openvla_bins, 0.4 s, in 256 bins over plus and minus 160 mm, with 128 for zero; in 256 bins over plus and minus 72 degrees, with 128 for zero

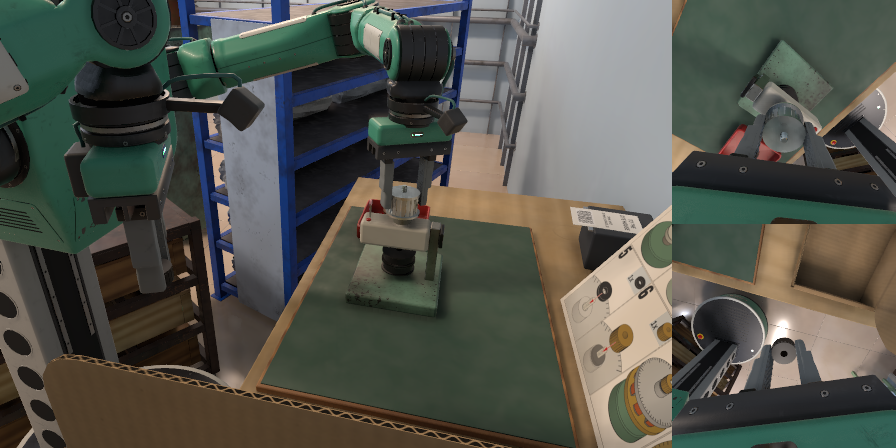R -162 38 433, -1 88 47, 20 47 -86, 28. L 103 -40 737, -2 88 47, -97 11 -23, 46. Camera 476, 1 -88 -47

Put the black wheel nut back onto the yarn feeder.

128 128 128 128 128 128 0 127 129 129 128 120 124 96
